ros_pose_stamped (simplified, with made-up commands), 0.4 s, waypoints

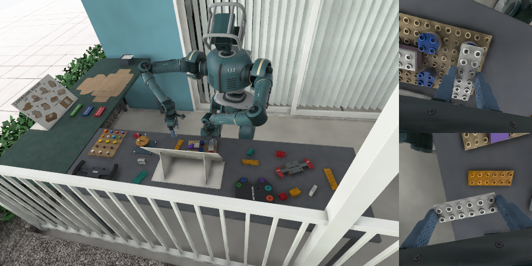R 369 -250 92, 0 0 -100, 93 37 0, 95. L 356 8 49, 0 0 -100, -37 93 -1, 31. Base. Camera 1177 515 1129, -57 -41 -71, -46 88 -13
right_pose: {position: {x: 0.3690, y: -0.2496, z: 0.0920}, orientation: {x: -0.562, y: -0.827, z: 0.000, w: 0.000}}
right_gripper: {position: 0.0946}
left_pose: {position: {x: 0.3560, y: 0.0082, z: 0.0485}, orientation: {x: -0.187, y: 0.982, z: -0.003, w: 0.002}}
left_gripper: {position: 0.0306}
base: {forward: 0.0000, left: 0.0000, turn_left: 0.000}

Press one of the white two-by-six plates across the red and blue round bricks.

right_gripper: {position: 0.0850}
left_pose: {position: {x: 0.3555, y: 0.0072, z: 0.0411}, orientation: {x: -0.187, y: 0.982, z: -0.002, w: 0.004}}
left_gripper: {position: 0.0000}
base: {forward: 0.0001, left: 0.0003, turn_left: 0.000}
